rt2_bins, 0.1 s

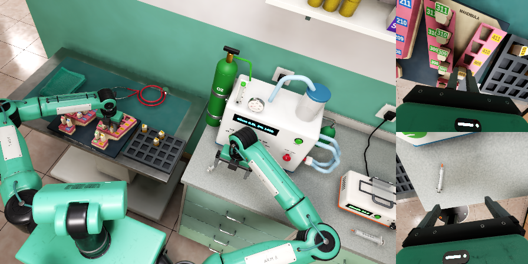R 511 -264 257, 0 0 -100, 0 -100 0, 110. L 597 324 69, 0 0 -100, 11 -99 0, 20. Camera -79 -243 1248, 57 13 -81, 36 -93 11

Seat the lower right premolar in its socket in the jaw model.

0 129 128 128 128 128 128 0 128 128 129 128 128 128 179
